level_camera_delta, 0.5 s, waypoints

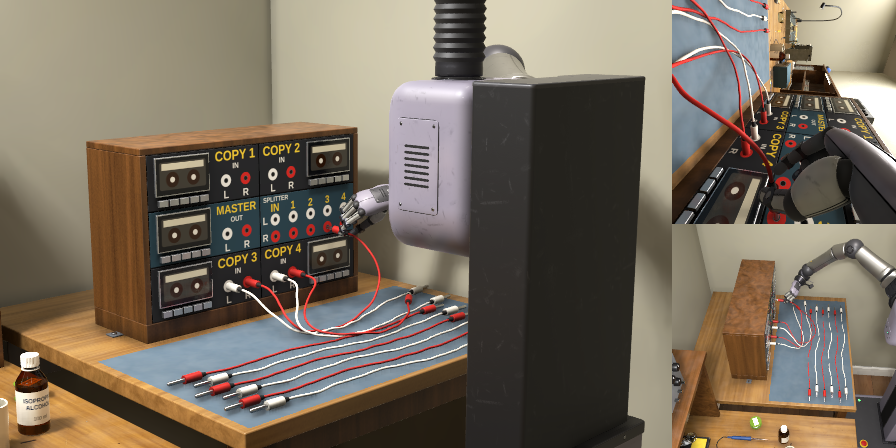R 22 388 1923, -58 71 39, -71 -21 -68, 8, tips 12 24 105, 13 54 105, 5 37 62, -8 34 56. Base. Camera 1334, 0 19 98, 100 0 0

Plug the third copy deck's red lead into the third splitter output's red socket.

R500500500499500499492t500508500i500493501m500500500r500500500 B500500500
